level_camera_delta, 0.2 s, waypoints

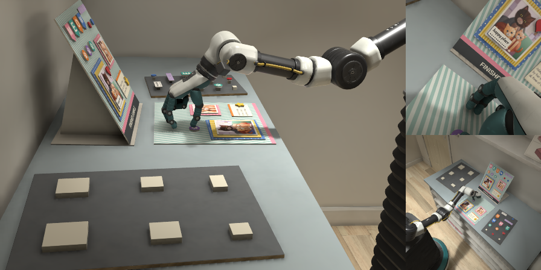R -33 483 1220, 0 100 0, -100 0 -8, 34, tips 15 22 124, 24 71 126, 6 71 125, -10 41 65, -21 39 59. Base. Camera 506, 1 39 92, 100 -4 0

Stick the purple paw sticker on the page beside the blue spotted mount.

R501499500500500500501t500500500i500500500m500500500r500499500l500500500 B500500500
